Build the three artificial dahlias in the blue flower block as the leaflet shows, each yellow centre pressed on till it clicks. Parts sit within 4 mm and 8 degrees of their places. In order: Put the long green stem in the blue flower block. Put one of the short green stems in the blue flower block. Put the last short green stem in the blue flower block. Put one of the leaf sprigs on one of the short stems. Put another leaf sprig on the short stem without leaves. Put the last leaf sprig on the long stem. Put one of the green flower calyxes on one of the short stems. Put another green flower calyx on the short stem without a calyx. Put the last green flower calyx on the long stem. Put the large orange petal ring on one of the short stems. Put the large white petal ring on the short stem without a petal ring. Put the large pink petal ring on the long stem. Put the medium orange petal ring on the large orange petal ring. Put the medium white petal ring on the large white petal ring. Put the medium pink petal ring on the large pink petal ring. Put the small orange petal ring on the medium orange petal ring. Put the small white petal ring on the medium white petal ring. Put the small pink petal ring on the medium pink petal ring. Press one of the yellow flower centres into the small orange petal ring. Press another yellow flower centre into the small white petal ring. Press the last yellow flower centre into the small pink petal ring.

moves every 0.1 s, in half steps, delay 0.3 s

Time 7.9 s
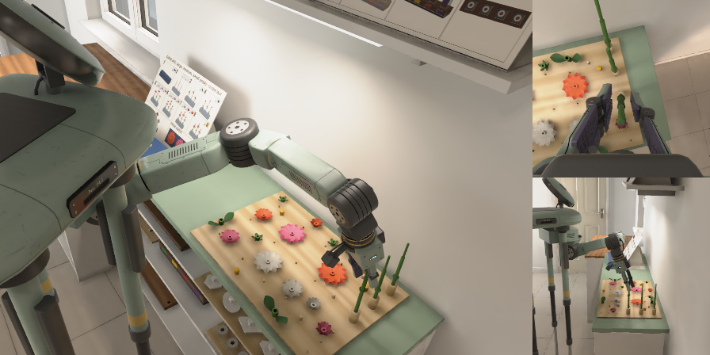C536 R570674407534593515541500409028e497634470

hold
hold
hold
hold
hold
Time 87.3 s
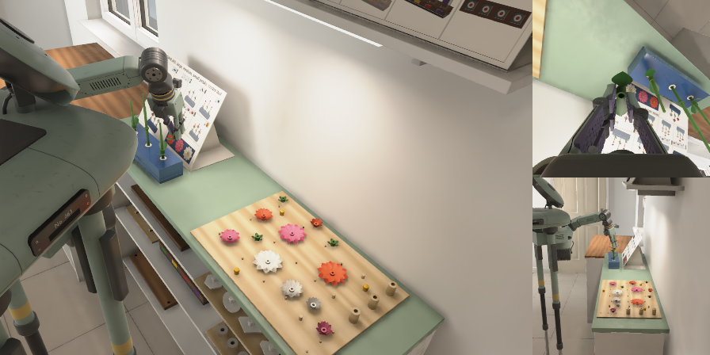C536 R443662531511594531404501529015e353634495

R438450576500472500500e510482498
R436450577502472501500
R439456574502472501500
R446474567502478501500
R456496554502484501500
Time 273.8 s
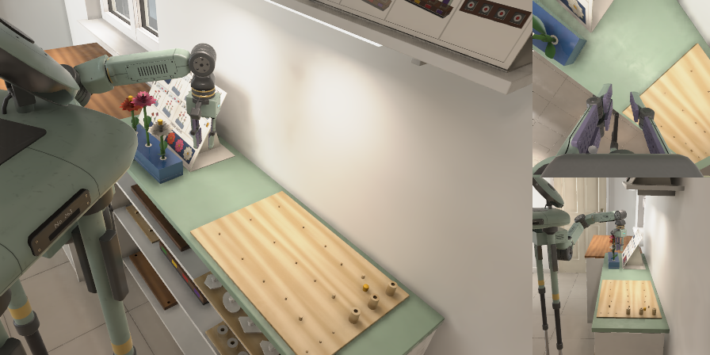C536 R470665516500600501598500483027e380624507

R587524432e591512517
R584524435e596524517
R587524435e598518508
R586524437500502500500e596502495
R586522434
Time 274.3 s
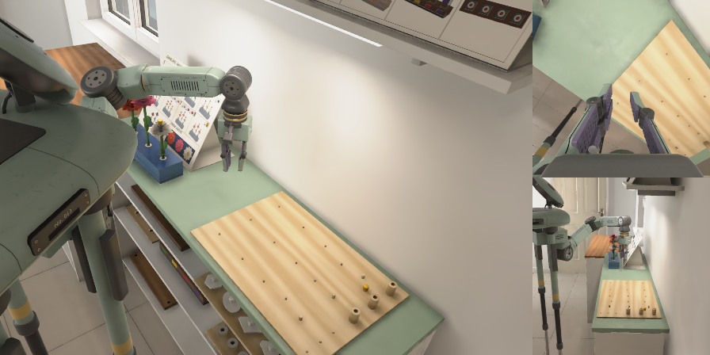C536 R493671498501600501598499482027e403626513

R587524432
R586526434
R586524434500502497500
R586524434
R589524434
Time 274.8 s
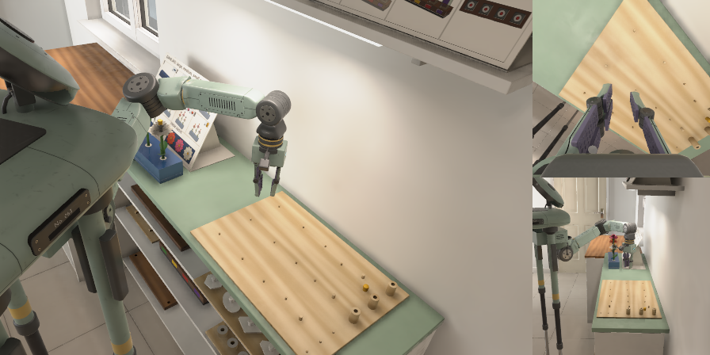C536 R519678479500600501598500481027e435628510

R589526434
R584524435
R584524435500502497500
R584524435
R587524435
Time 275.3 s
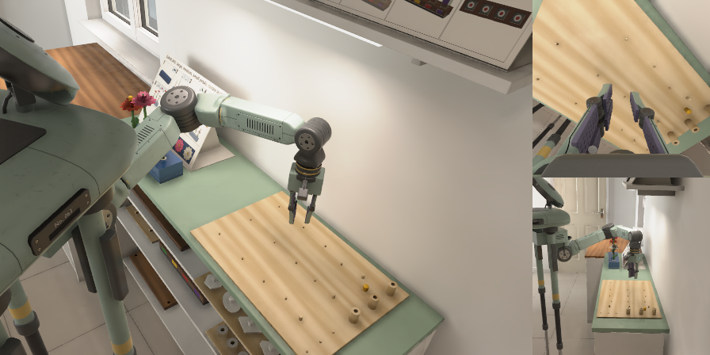C536 R542685460500600500598500480027e461632499

R586524437
R587528435500502500500
R587530438
R585532441
R571538451
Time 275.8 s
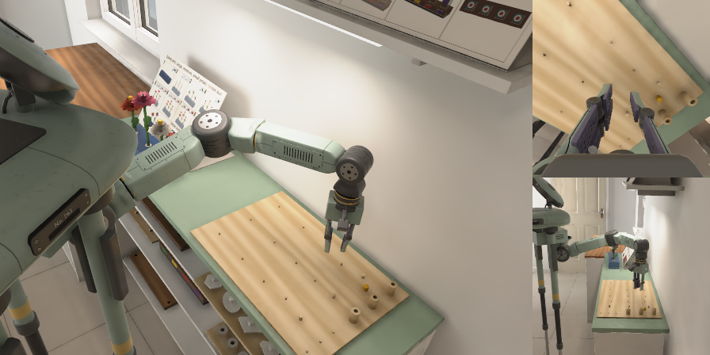C536 R563691444500600500598500479027e478637483

R557544462
R534542482
R514530496
R505514504
hold
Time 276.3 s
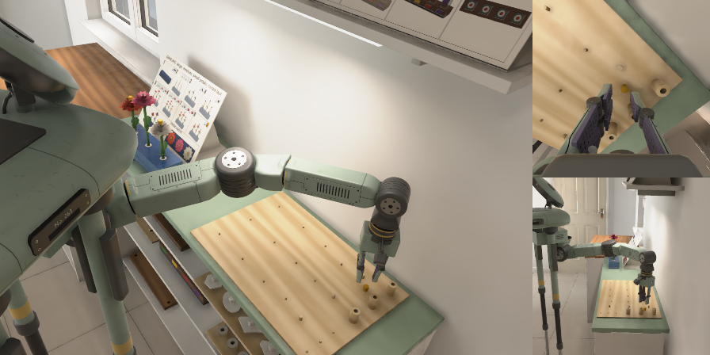C536 R581701430499600500598501479027e494647457

hold
hold
hold
R497508500
R497516500
R500520500500502500500
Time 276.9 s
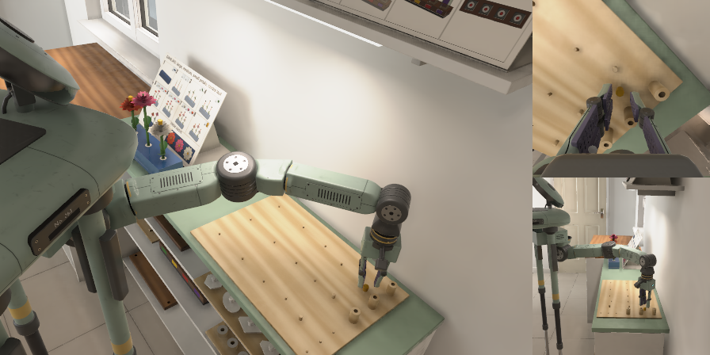C536 R582704430500600500598500479027e495649455

R500518500
R500512500
R500506500
hold
R500502500500500500480
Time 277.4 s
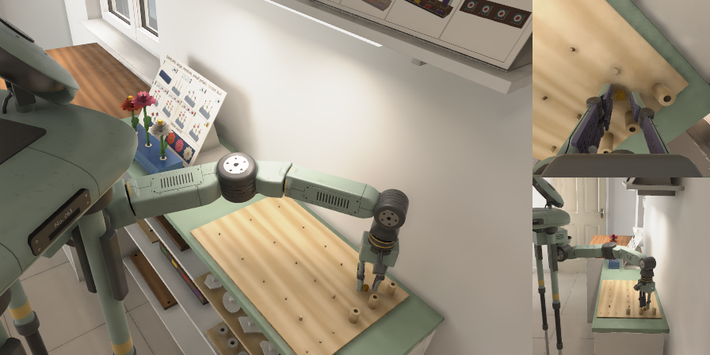C536 R582708430500600500598500478027e495651457

R500500500
hold
hold
hold
hold
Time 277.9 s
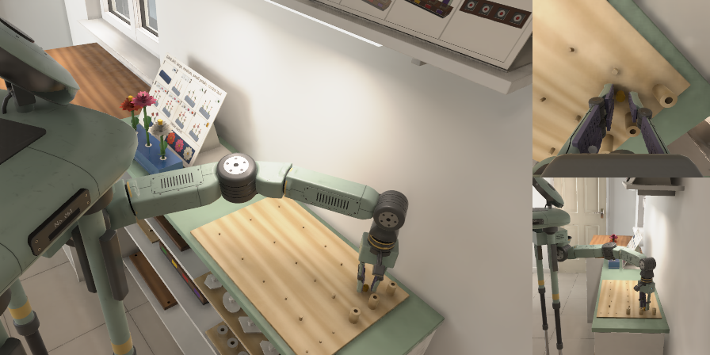C536 R582709430500600500598500478015e495651457

hold
R500500500500500500494
hold
hold
hold
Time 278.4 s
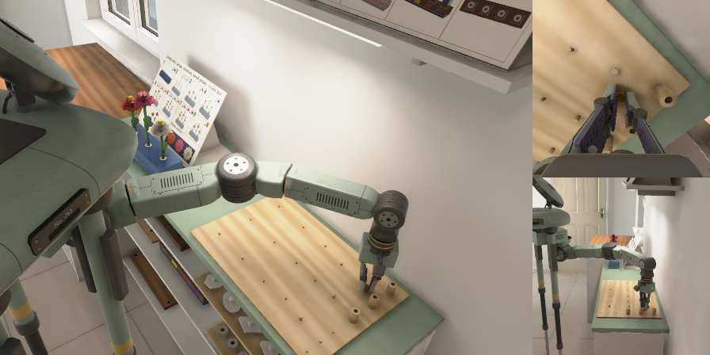C536 R582709430500600500598500478012e495651457

hold
R500480500
R497460503
R479442516
R457438534500498500500
R439444553
R423456563499496502500
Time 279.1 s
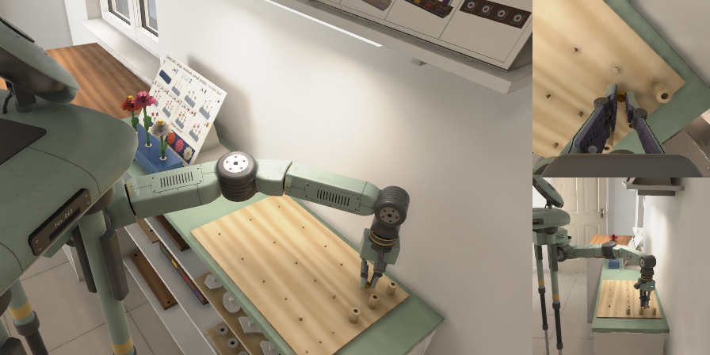C536 R581703431500600500597500478012e494647459

R415464569499496502500
R413468570499496502500
R412470572500496503500e420466581
R412472569499496504500e419468570
R412470569499496504500
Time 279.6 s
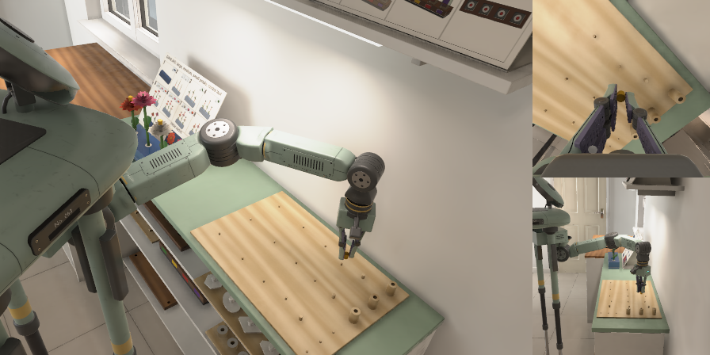C536 R563690446502600501598498480012e477637485

R413470570499496502500
R413472570499496502500
R412472569500496503500e416508557
R413472568500496503500e419516552
R416472570499496502500
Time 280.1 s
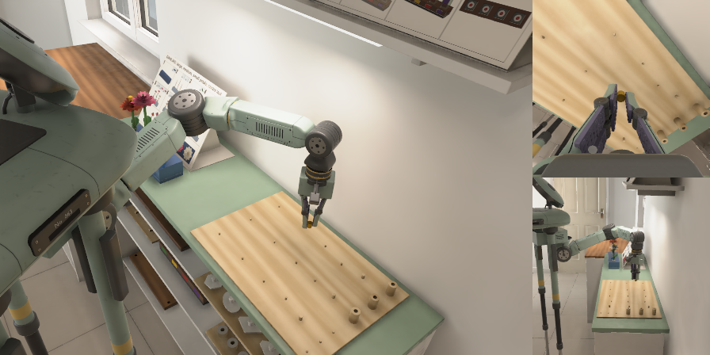C536 R539682464502600500599498484012e453630502

R412470572499496502500
R412470569500496503500
R415472569500496503500
R413472570
R415472569499496502500
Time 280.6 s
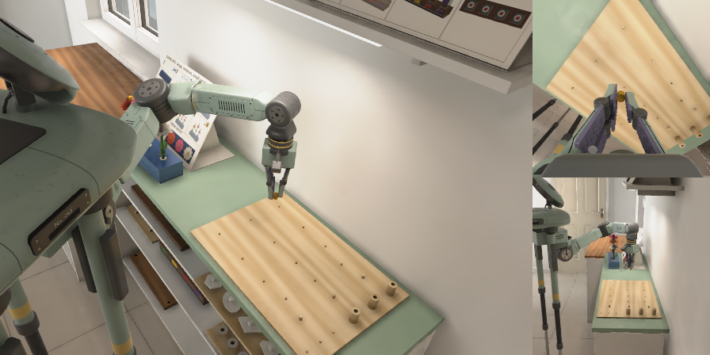C536 R518675481502600500599498487012e434631512

R415472569e406488499
R413470570502496501500
R413470570502496501500
R415472569499496502500
R416472570499496502500
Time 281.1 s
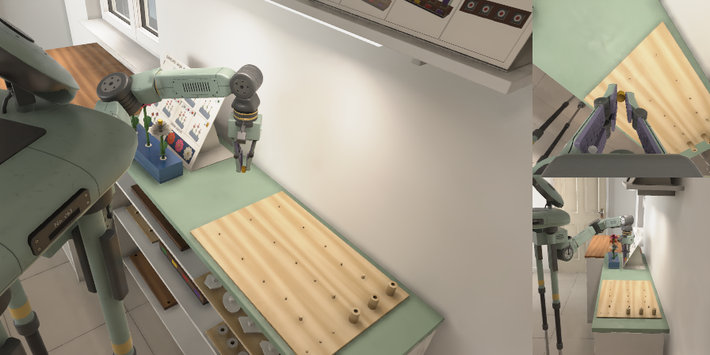C536 R493667501501600500600499490012e404629515

R416470570502496501500
R416470570502496501500e435498481
R415472569500496500500e437490475
R415472569500496500500e443488475
R413470571502496501500e448474466
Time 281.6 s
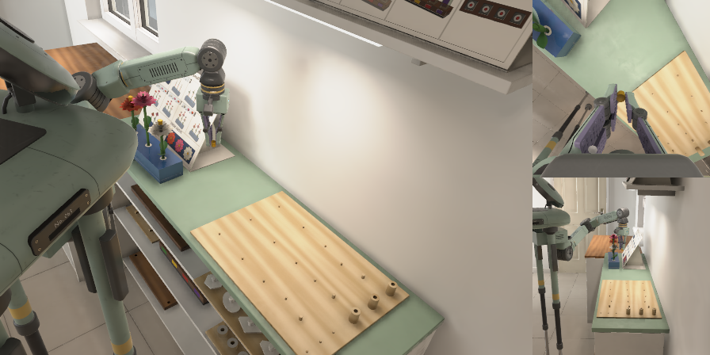C536 R470658520501600500600499494012e384631512

R417472569502496501500e456474468
R417472569502496501500e467488477
R416472570502496501500e473498485
R413472570502496501500e479498487
R413472570502496501500e485492487
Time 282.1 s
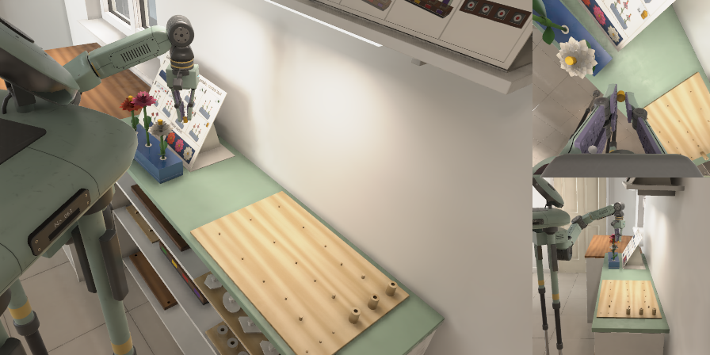C536 R449652537501600500600499497012e372627505

R415472572502496501500e492480482
R416476570502496501500e499474483
R424486564e501482490
R435498555502498501500e500492494
R460512534
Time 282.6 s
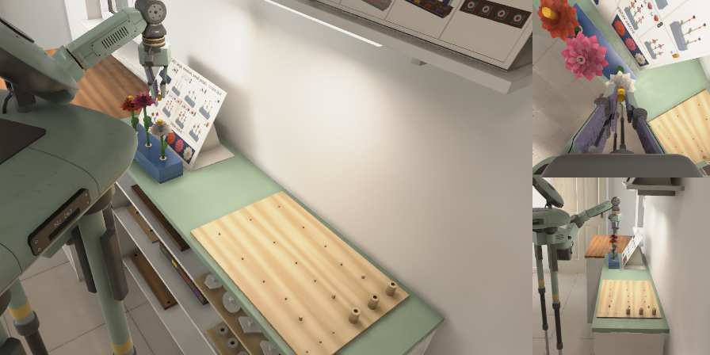C536 R424643558501600500600499501012e367624500

R487520512
R500516503
hold
hold
hold
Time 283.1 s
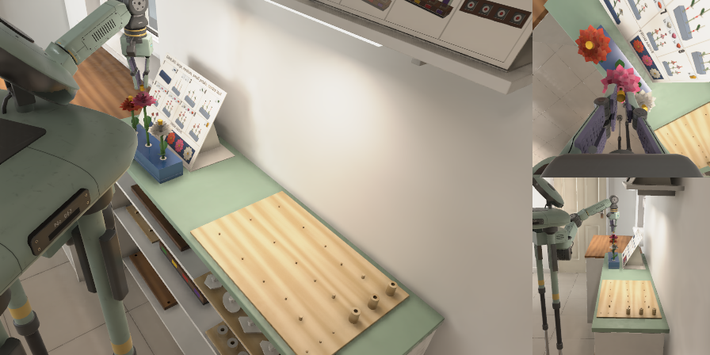C536 R413644567501600500600499502012e367624500

R500502500
R500506500
R500510500
R500512500
R500512500
R499510502
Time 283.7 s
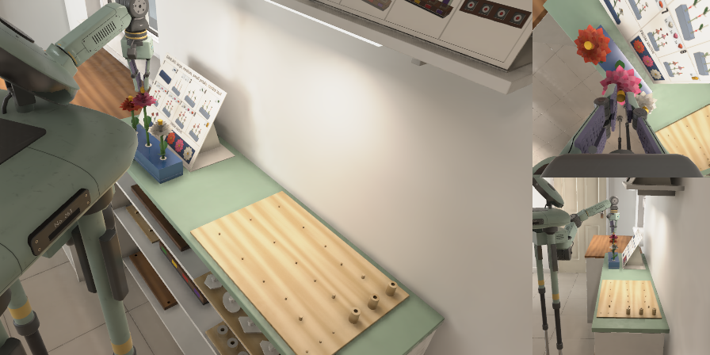C536 R413646567501600501600499502012e366624500

R499510502
R500510500
R500500500
hold
hold
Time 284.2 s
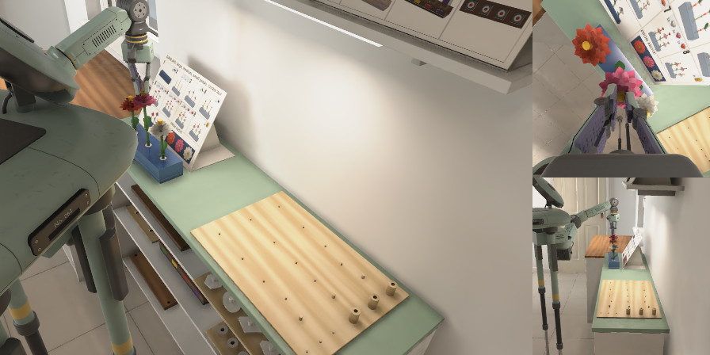C536 R413648567501600501600499502012e365626500

hold
hold
hold
R500500500501500498515
hold
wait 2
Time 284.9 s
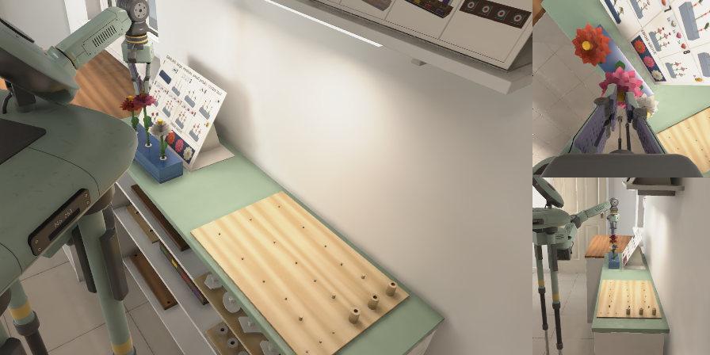C536 R413648567501600501600499502013e365626500

hold
hold
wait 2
R501484498
R497470495
R481470476
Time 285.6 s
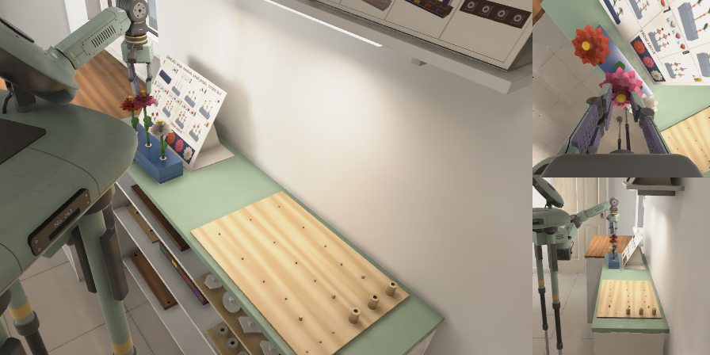C536 R413648567501600501600499502027e365626500

R460482458500500500540
R441496446500500500540
R429506442497500500540
R435510450497500500540
R446508459498500499540
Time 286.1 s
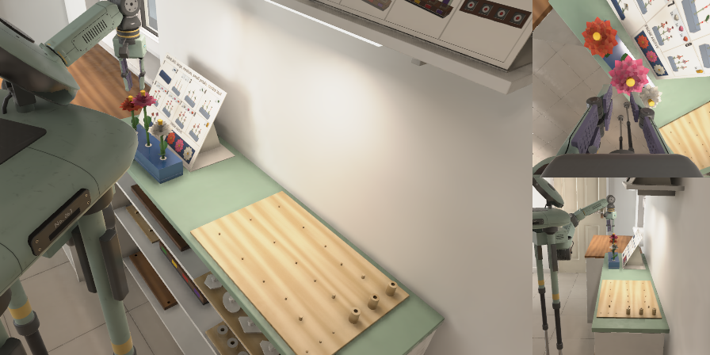C536 R405643559501600502600499502032e357624493

R462506470498500499540
R477502480499500502533
R489502491499500502500
hold
hold
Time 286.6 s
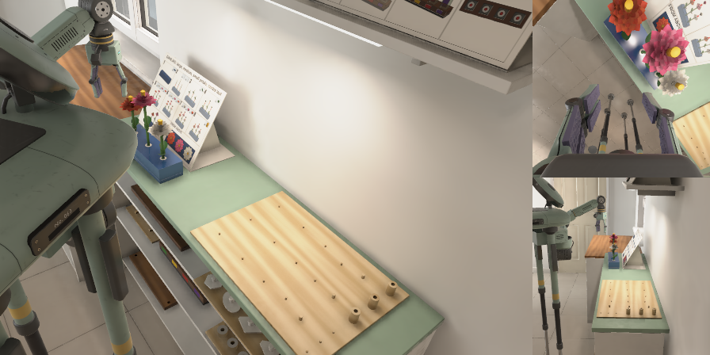C536 R392645549501600501600499502074e346627484

hold
hold
hold
hold
hold
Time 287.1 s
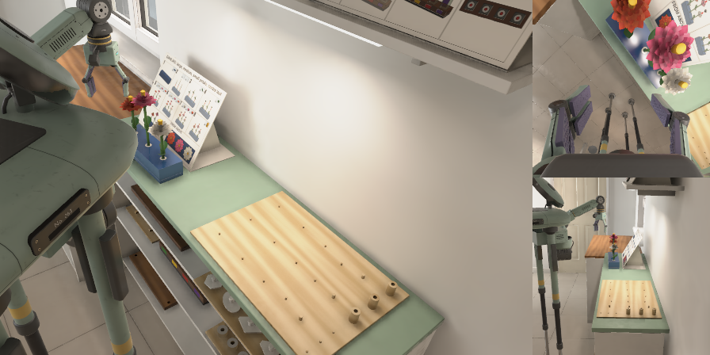C536 R392645549501600501600499502089e346627483

hold
hold
hold
hold
hold
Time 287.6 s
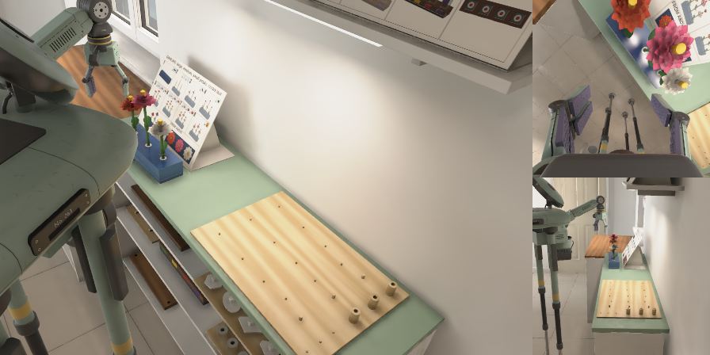C536 R392645549501600501600499502089e346627483

done
